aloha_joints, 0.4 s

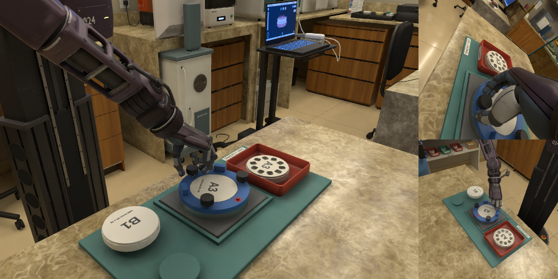R joints 97 49 -141 112 25 -18 66, 442 -152 64, -1 -2 -100, 71 70 -2, 33, tips 12 16 104, 20 61 105, 5 62 105, -8 34 56, -18 32 50. Torso joints 777. Base. Camera 699 -678 427, -34 82 -45, 92 39 0
[1.693, 0.852, -2.469, 1.959, 0.433, -0.322, 1.160, 0.41, 0.012, 0.016, 0.104, 0.020, 0.061, 0.105, 0.005, 0.062, 0.105, -0.008, 0.034, 0.056, -0.018, 0.032, 0.050, 0.777, 0.000, 0.000, 0.000]

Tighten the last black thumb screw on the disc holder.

[1.685, 0.884, -2.424, 1.960, 0.586, -0.316, 0.976, 0.41, 0.012, 0.016, 0.104, 0.020, 0.061, 0.105, 0.005, 0.062, 0.105, -0.008, 0.034, 0.055, -0.018, 0.032, 0.050, 0.770, 0.000, 0.000, 0.000]
